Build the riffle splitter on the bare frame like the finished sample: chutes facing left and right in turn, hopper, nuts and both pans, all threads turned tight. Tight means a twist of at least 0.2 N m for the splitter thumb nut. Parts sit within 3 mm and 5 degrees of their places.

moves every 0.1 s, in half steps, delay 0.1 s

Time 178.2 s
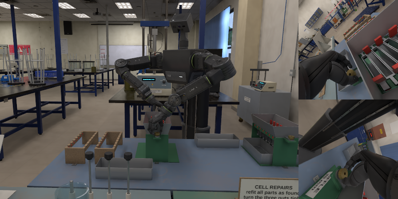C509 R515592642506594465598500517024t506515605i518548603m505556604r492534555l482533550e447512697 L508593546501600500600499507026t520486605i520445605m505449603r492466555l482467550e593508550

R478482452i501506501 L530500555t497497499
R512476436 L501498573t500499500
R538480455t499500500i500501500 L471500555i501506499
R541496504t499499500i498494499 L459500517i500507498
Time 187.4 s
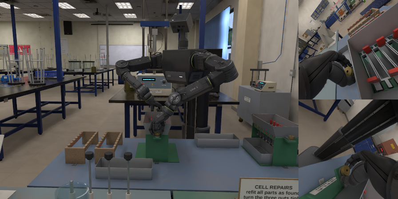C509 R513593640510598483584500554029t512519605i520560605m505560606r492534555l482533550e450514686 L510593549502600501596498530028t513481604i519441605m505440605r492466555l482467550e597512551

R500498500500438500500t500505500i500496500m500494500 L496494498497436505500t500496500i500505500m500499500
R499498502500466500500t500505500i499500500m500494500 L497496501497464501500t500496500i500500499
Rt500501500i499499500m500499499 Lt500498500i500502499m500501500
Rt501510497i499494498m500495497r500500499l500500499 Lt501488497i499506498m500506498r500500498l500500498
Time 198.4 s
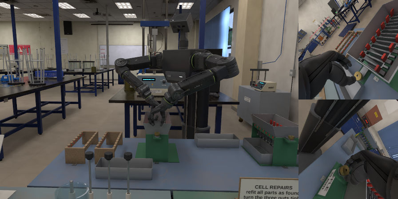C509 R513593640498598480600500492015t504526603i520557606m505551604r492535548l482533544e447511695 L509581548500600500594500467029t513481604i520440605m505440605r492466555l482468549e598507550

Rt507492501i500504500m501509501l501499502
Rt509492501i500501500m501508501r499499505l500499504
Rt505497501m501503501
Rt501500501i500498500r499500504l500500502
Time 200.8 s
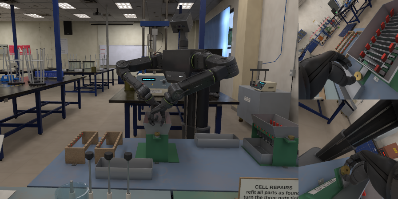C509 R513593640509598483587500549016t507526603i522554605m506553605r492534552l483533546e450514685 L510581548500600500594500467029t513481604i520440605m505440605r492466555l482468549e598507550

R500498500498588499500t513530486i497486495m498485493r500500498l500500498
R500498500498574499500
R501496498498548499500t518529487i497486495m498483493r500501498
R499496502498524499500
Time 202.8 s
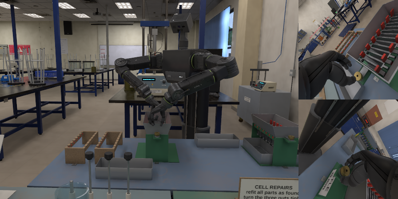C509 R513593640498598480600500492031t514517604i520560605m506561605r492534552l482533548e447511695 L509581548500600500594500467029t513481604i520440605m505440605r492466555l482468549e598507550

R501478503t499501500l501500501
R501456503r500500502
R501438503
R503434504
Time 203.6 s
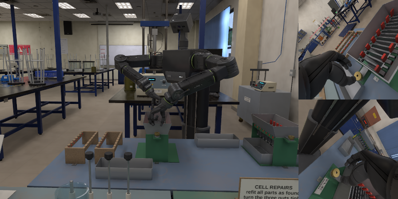C509 R513581640498598480600500492029t513518604i520560606m506560605r492534555l482533550e446504697 L510581548500600500594500467029t513481604i520440605m505440605r492466555l482468549e598507550

hold
R501502503500488500500t500497500i500504500m500504500
R500504504500474500500
R498508504500454500500
R498512504500438500500
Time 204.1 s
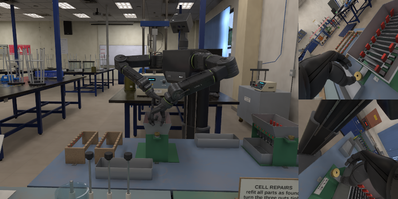C509 R513581640499598480600500498034t513516604i520563606m506563605r492534555l482533550e446505697 L509581548500600500594500467029t513481604i520440605m505440605r492466555l482468549e598507550

R498514504500426500500
R499516502500422500500e516524445
R499514502500422500500e518514437
R499516502500422500500e521514436
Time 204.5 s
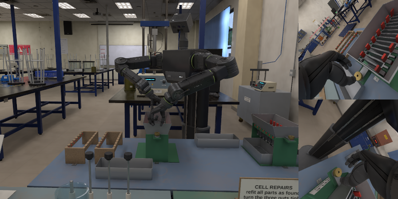C509 R513583641507598481593500537036t513515604i520564606m506564605r492534555l482533550e448509691 L509581548500600500594500467029t513481604i520440605m505440605r492466555l482468549e598507550

R498522504500428500500e523518440
R498530504500438500500e523516444
R498538504500456500500e521520457
R501540503500474500500t500504500i500496500m500497500
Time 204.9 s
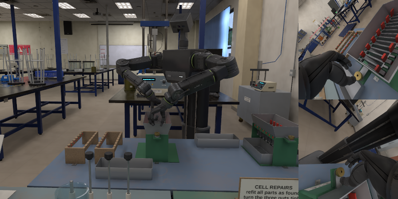C509 R512587641515598486569500572036t513515604i520564606m506564605r492534555l482533550e452512680 L510581548500600500594500467029t513481604i520440605m505440605r492466555l482468549e598507550

R501528503499488502500t500506500i500494500m500495500
Ri500494500
Rt500504500i500494500m500495500
R501500503500500500500t500504500i500494500m500495500
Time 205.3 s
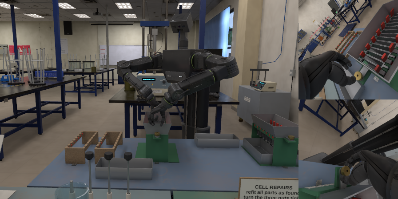C509 R512592641516598488560500580026t513520604i520559606m506560605r492534555l482533550e454515677 L509581548500600500594500467029t513481604i520440605m505440605r492466555l482468549e598507550

Rt500504500m500495500
Rt500499500i499497499m499499500
Rt501511497i499492498m499495498r500500499l500500499
Rt502523491i498487495m499489495r500500497l500500498
Rt503531486i497482493m499485493
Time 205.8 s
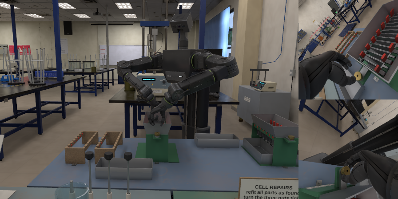C509 R512592641516598488560500580021t513523604i520555606m505557605r492534555l482533550e454515677 L510581548500600500594500467029t513481604i520440605m505440605r492466555l482468549e598507550

Rt503529487l501500498
Rt503529487m500484493r499500498l501500498
Rr499500498
Rr500500498l500500498
hold
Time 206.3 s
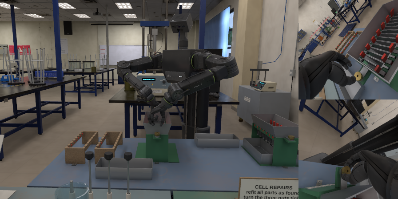C509 R512593641516598488560500580018t513525604i520554605m506556605r491534551l483533546e454515677 L509581548500600500594500467029t513481604i520440605m505440605r492466555l482468549e598507550

Rr500500498l500500498
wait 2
R503498504500524500500r500501498l500501499
R503498504500550500500
R503498506500568500500
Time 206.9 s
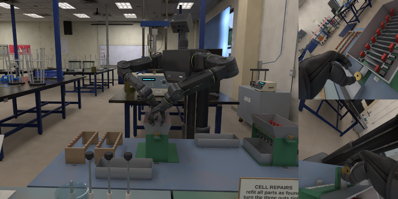C509 R512593641516598488562500578018t513525604i520554605m506556605r492534549l482533544e454515677 L509581548500600500594500467029t513481604i520440605m505440605r492466555l482468549e598507550

R504498505498574499500e478498563
R504498505498576499500
R505498503498576499500t511530487i497486495r500501499l500501499
R506498501500576500500e484486551
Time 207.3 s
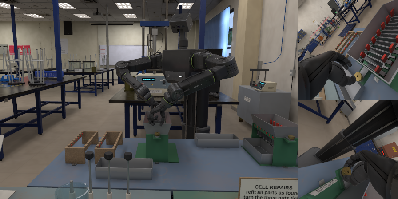C509 R512593642509598483588500548017t505525603i521551605m506556605r492535548l482534543e450515687 L509581548500600500594500467029t513481604i520440605m505440605r492466555l482468549e598507550

R505496498498572499500t516530487m498483493
R504496502498552499500t517530486r499501500l500501500
R501496503t519530486i497486495m498485493
R501496503498512499500
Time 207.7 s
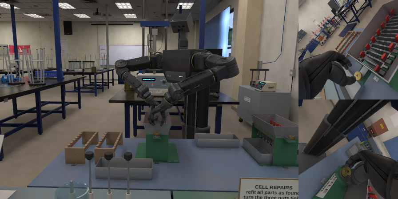C509 R513593641502598480600500510015t503525603i520551605m506555604r492536547l482535542e448513694 L510581548500600500595500467029t513481604i520440605m505440605r492466555l482468549e598507550

Rt520531485
R501496503
Rt522531485i497485494
hold
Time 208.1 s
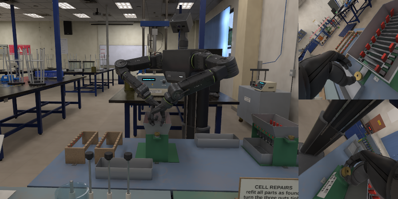C509 R513593641502598480600499505015t503525603i521552605m505555605r491536547l481535543e448513695 L509581548500600500594500467029t513481604i520440605m505440605r492466555l482468549e598507550

R500496504499502502500
hold
R499496506
hold
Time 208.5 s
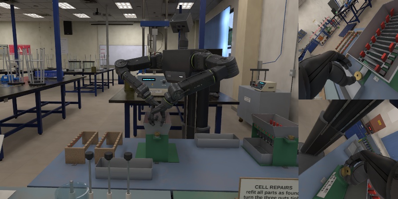C509 R513593641502598480600500506015t504525603i522551605m505555605r491536547l481535543e448513695 L510581548500600500594500467029t513481604i520440605m505440605r492466555l482468549e598507550

Rt521532484i496484493
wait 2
R499496506t512517495i497492497m499492497
Rt499500500i499500500m500499500
Rt500499500i500501500m500501500
Rt501499500i500502500m500501500
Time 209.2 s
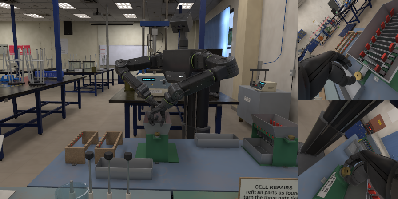C509 R513593641501598480600500505018t503524603i522552605m505556605r491536547l481535543e448513695 L509581548500600500594500467029t513481604i520440605m505440605r492466555l482468549e598507550

Rt502498500i500502500m500501500
Rt502498500i500503500m500502499
Rt505494500i499506500m500506499r500498502l501498502
Rt506496501r500498503l500499502
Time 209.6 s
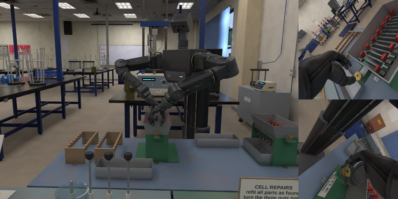C509 R513592641501598480600500505024t505521603i522555605m505559605r491536547l481535543e448513696 L509581548500600500594500467029t513481604i520440605m505440605r492466555l482468549e598507550

Rt506498501i498504500m500503500r500499506l500498505
Rm500499501r500499505l500500503
Rt503500500m500497500l500500502
Rm500498500r500500502l501500501
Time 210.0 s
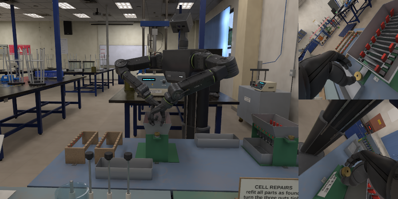C509 R513592642501598480600500504031t511518604i520560605m505562605r491534553l481534547e447512696 L509581548500600500594500467029t513481604i520440605m505440605r492466555l482468549e598507550

R501486503t501500500r500500502l500500501
R501464503l500500501
R501444503l500500501
R501432503e494460511
